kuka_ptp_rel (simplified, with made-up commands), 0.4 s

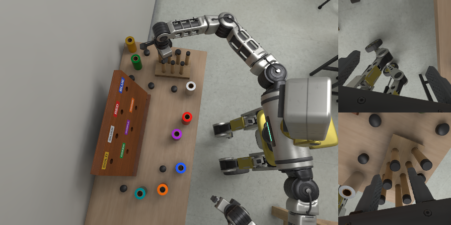R joints 89 64 -77 75 86 -102 -10, 479 -448 210, 0 0 -100, 35 -94 0, 44. L joints 84 79 -77 136 95 -96 104, 300 280 181, 0 0 -100, 73 -68 0, 110. Torso joints 407. Base. Camera 512 81 1228, -3 -23 -97, -99 13 0

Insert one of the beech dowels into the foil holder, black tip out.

R: PTP_REL {A1 -0.98, A2 0.24, A3 -0.08, A4 0.23, A5 -0.09, A6 1.03, A7 -0.03}
L: PTP_REL {A1 0.02, A2 -0.06, A3 0.01, A4 0.00, A5 0.01, A6 -0.03, A7 0.06}
